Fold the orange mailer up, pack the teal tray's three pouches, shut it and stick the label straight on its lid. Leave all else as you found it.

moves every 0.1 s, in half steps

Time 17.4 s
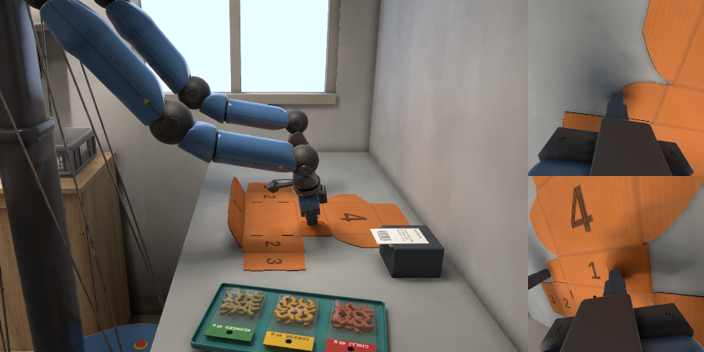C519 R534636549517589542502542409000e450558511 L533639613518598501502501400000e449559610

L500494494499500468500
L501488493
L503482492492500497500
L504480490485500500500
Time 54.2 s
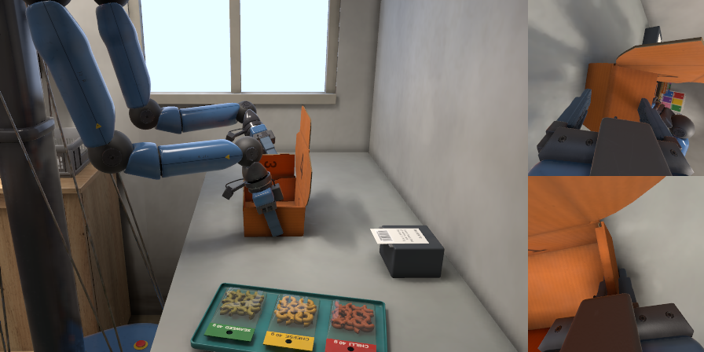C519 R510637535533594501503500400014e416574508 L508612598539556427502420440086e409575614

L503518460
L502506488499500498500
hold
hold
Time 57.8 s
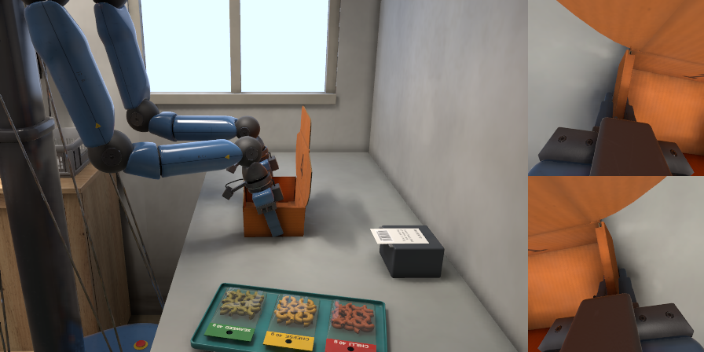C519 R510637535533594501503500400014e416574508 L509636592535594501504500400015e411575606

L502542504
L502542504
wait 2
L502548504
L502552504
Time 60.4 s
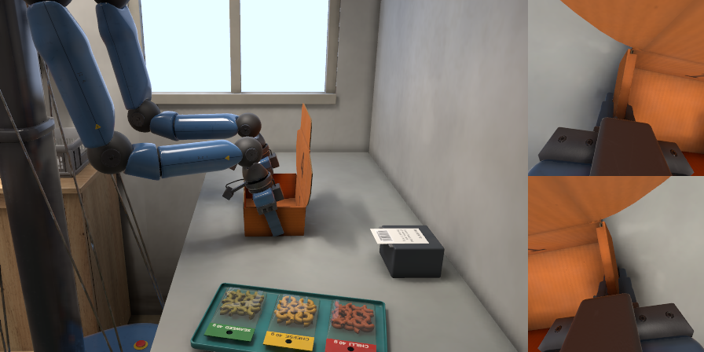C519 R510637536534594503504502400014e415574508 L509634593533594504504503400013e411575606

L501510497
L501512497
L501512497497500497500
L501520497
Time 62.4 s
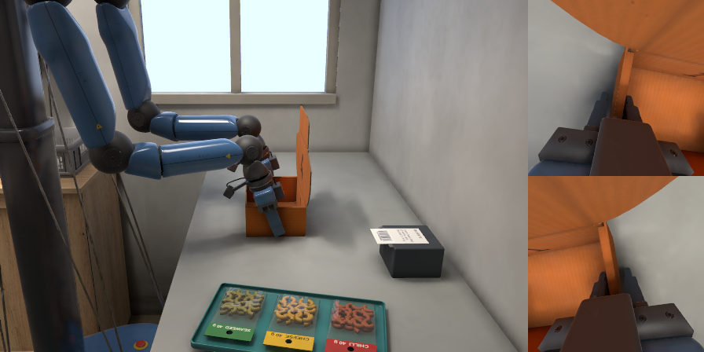C519 R511636536534594501504500400030e416574508 L509636593534594501504500400030e410575606

R498492501 L496496500
R482450499 L482454499
R465406495500498500540 L468410501500502500506
R456392477498490501540 L465392510497512497500
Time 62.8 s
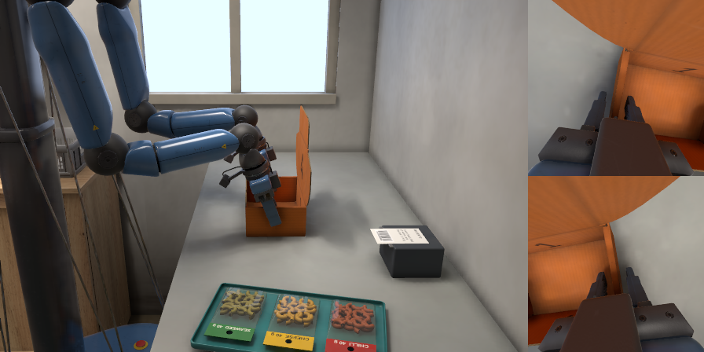C519 R507625535534594502504500400044e412575507 L506626593534594501503500400036e407576606

R457402453498480501540 L474396520492524492500
R468434418497466503536 L494420533488542488500
R478466390496452506500 L515444546484556483500
R483480377496446506500 L525456550483560481500
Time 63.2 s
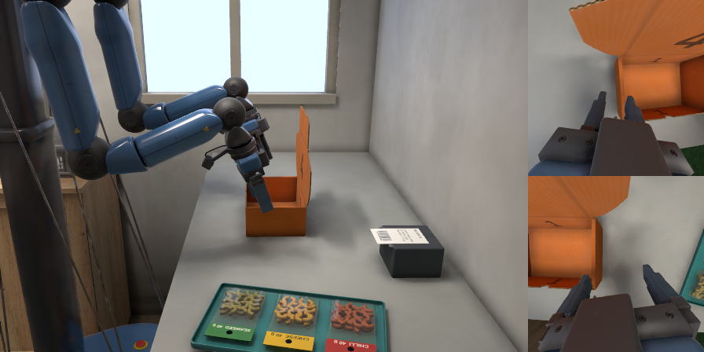C519 R500610519531595508529499404094e406576503 L504607599541589481473492404036e403576609

R482484375496446506500 L525458548483560479500
R480488374495446504500 L522460547483562481500
R478492375495446504500 L521460545483562481500
R477500373495446504500 L525460539483562479500
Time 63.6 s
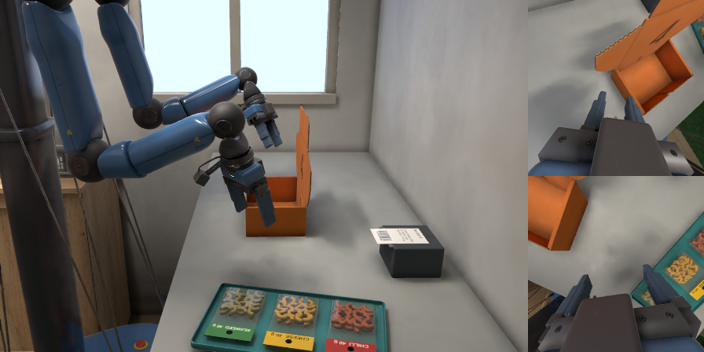C519 R496607491523596517565498424094e408576498 L509598610538579451431488428036e414574615

R479506372493444505500 L528460536483562479500
R479512372493446505500 L535460527483562481500
R479518372496446506500 L542462517483560481500
R480520374496446506500 L549466508485560480500
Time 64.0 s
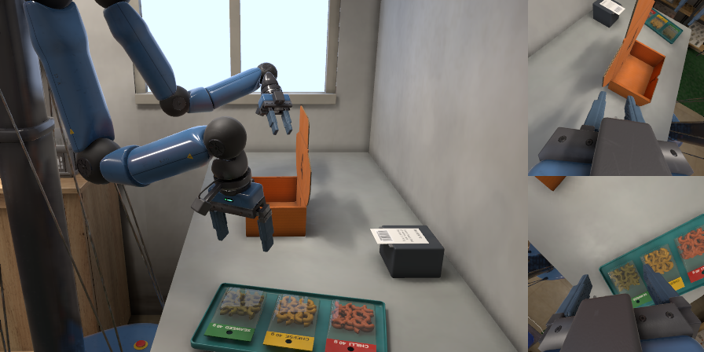C519 R491609464512597521590499457094e417573489 L516589616520566427405494469036e433566627

R480516380495450504500 L552468500485556480500
R485510424496468502500 L533480497491536489500
R492504471 L510494498
R496500495498498501500
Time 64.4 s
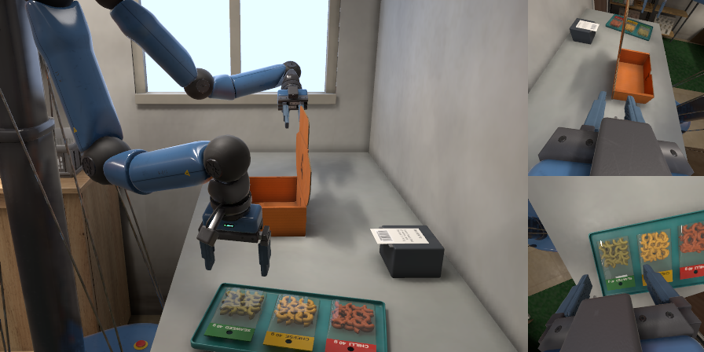C519 R489612447505598521598500480094e422570481 L524585616504559419400502497036e448555632

hold
hold
hold
L500502500
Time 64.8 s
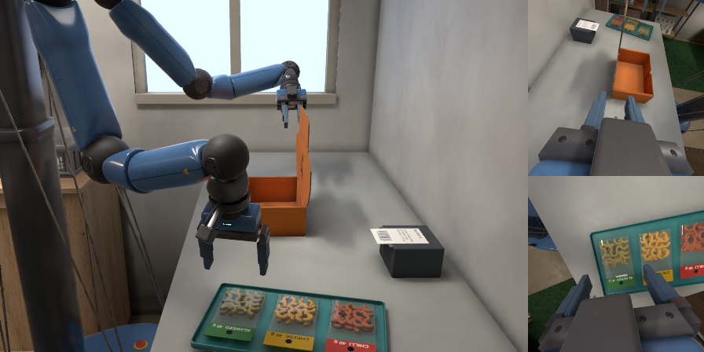C519 R488612447504598521598500480094e423570481 L524585616504559419400502497036e448555632

R499500498 L498500501
hold
hold
L498500501
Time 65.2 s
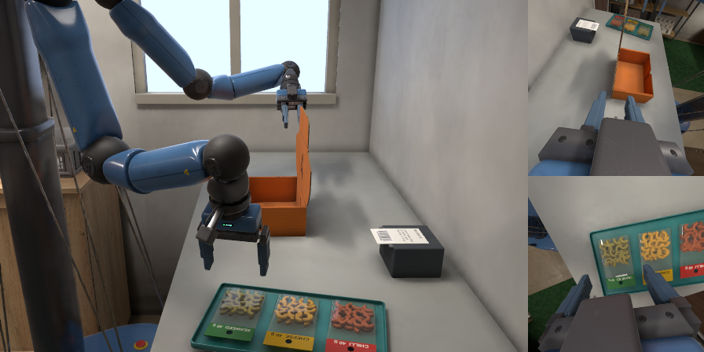C519 R488612447504598521598500480094e423570481 L523585616504559420400502496036e448555632

hold
R502516506
R507548521
R508570534
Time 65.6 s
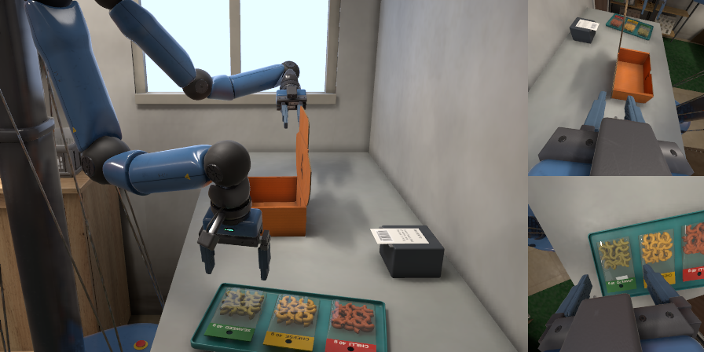C519 R489615448504598521598500480094e422571482 L523585616504559420400502496036e448556632

R508578536
R507572532
R505558522
R503538512
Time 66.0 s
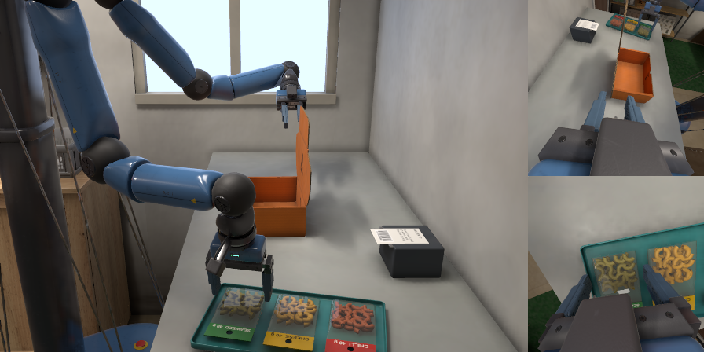C519 R490632456504598521598500480094e420572486 L523585617504559420400502496036e448556632

R500520506
R503508501
R506502498
R507498497
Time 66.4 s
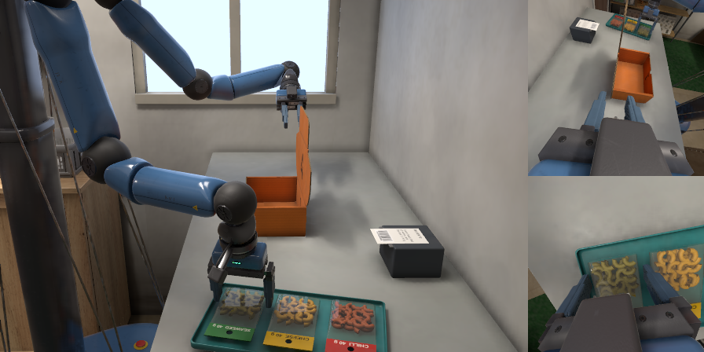C519 R491635456504598521598500480094e421572486 L523585616504559420400502496036e448556632

R506498498
R504504498
R500512500
R500514500500500500481
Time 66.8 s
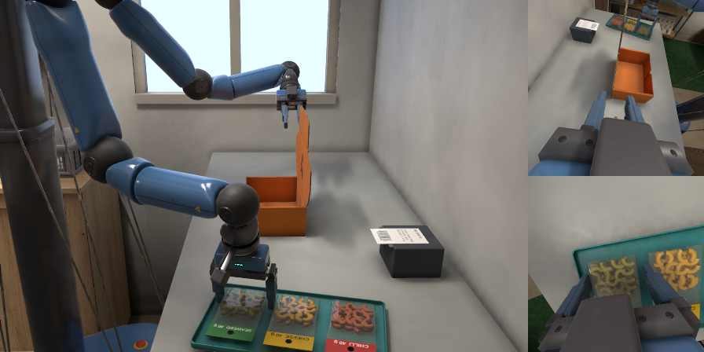C519 R492636456504598521598500480094e421572485 L523585616504559420400502496036e448556632

hold
hold
hold
hold
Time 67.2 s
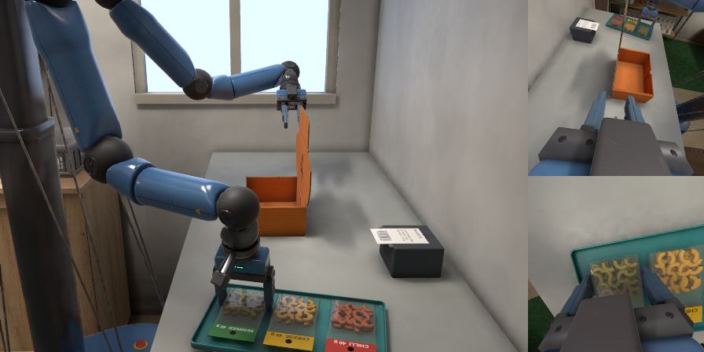C519 R492637456504598521598500480082e422571485 L523585616504559420400502496036e448556632

hold
R498484501
R497454499
R503430512
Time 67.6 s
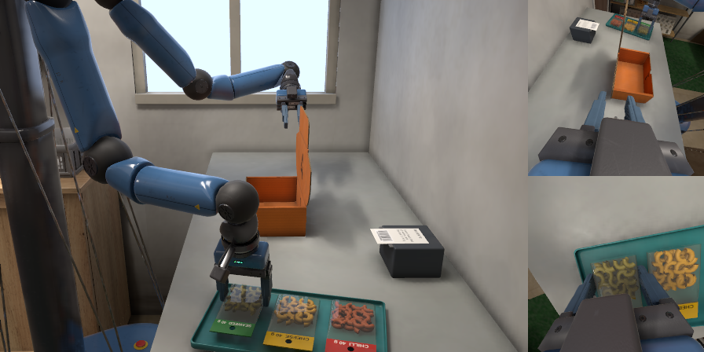C519 R492633456504598521598500480076e421572485 L523585616504559420400502496036e448556632

R506422541500498500500
R508432575500496500500
R510456602502494499500
R515476618503492501500
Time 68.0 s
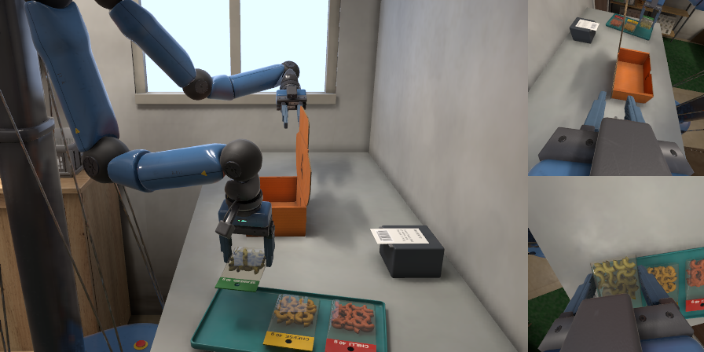C519 R494619471504598521598499482076e419573491 L523585616504559420400502496036e448556632

R515482624503492501500
R515480624504492500500
R514480622504492498500
R514482622502492499500
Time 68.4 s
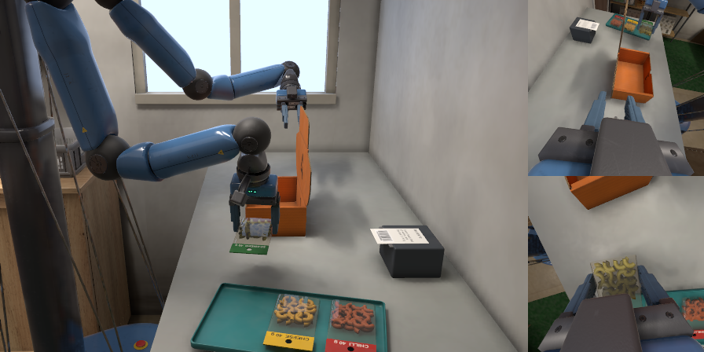C519 R497614498503597522599500489076e418574497 L523585616504559420400502496036e448556632

R515482624503494501500
R515480624504494500500
R515482624504492498500
R517486623502492499500
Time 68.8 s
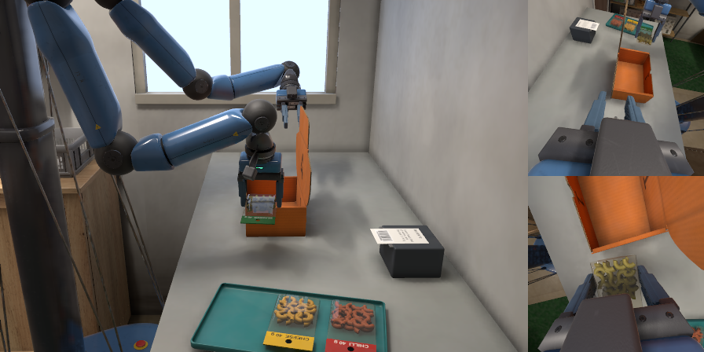C519 R500610525502597523600500494076e422573504 L523585616504559420400502496036e448556632

R515492624503492501500
R515496624504492500500
R517504623504494498500
R517510623502494499500
